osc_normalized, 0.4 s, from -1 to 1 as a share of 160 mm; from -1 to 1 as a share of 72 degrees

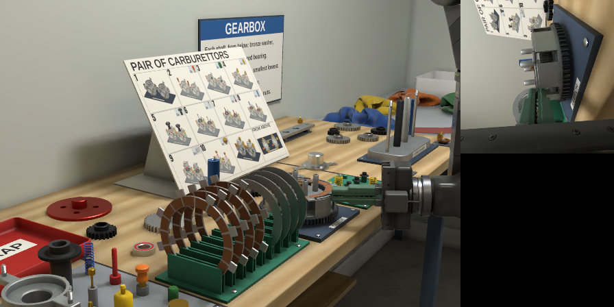R 394 -317 55, 95 -31 -6, -5 2 -100, 2. Base. Camera 713 662 394, -13 -96 -26, -99 13 1

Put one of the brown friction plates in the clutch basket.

[0.003, 0.001, -0.100, -0.004, -0.002, 0.000, 0.79, 0.000, 0.000, 0.000]
